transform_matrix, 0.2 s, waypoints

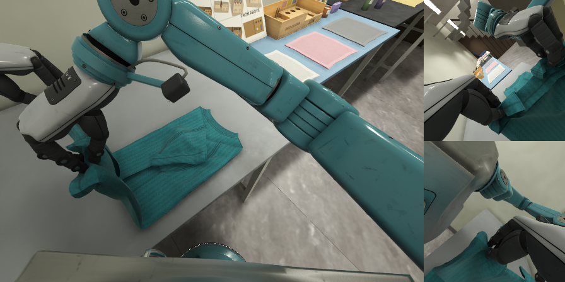R 274 202 257, -17 20 -97, -62 74 26, 1, tips 14 36 125, 22 52 126, 3 52 125. L 394 304 257, 13 -16 -98, -63 75 -20, 1, tips 15 -35 124, 21 -50 125, 6 -51 126. Base. Head 3 56. Camera 161 4 493, 56 3 -83, 5 -100 0
right matrix: -0.763 -0.625 -0.168 0.274 -0.647 0.736 0.200 0.202 -0.002 0.261 -0.965 0.257; gripper: 0.001; thumb: 0.014 0.036 0.125; index: 0.022 0.052 0.126; middle: 0.003 0.052 0.125
left matrix: -0.765 -0.632 0.128 0.394 -0.644 0.749 -0.155 0.304 0.002 -0.201 -0.980 0.257; gripper: 0.001; thumb: 0.015 -0.035 0.124; index: 0.021 -0.050 0.125; middle: 0.006 -0.051 0.126
base: 0.000 0.000 0.000
head: 0.055 0.978

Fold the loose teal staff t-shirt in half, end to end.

right matrix: -0.763 -0.622 -0.177 0.285 -0.647 0.734 0.208 0.188 0.000 0.273 -0.962 0.252; gripper: 0.000; thumb: 0.020 0.073 0.106; index: 0.018 0.028 0.113; middle: 0.005 0.040 0.119
left matrix: -0.765 -0.635 0.110 0.405 -0.644 0.752 -0.139 0.291 0.005 -0.177 -0.984 0.252; gripper: 0.000; thumb: 0.020 -0.072 0.106; index: 0.019 -0.027 0.113; middle: 0.005 -0.038 0.118
head: 0.057 0.977
